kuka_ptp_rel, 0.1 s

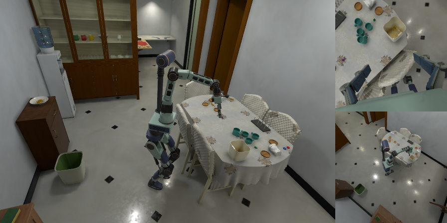R joints 78 7 84 103 -10 57 8, 514 4 1184, 34 1 -94, 1 -100 -1, 136. Torso joints 367. Base. Camera 326 -1387 2031, -17 82 -55, 97 24 6

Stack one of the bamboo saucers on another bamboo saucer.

PTP_REL {A1 -0.07, A2 0.09, A3 -0.08, A4 -0.02, A5 -0.06, A6 0.01, A7 0.00}
SET_base({forward -11.0, left 12.9, turn_left 0.01})
